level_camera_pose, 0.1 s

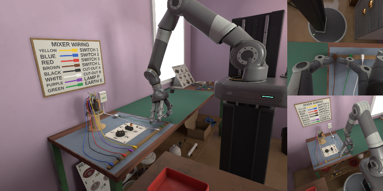R 119 371 909, 26 93 -27, -62 -5 -78, 8, tips 0 -17 158, 30 125 157, 0 14 160, -30 121 160. Base. Camera 424, -2 25 97, 100 7 0
R530593477526593473438495422008t500500500i500500500m500500500r500500500 B500500500

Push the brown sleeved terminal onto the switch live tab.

R529595477526593473438495422008t500500501m500501500r500504496
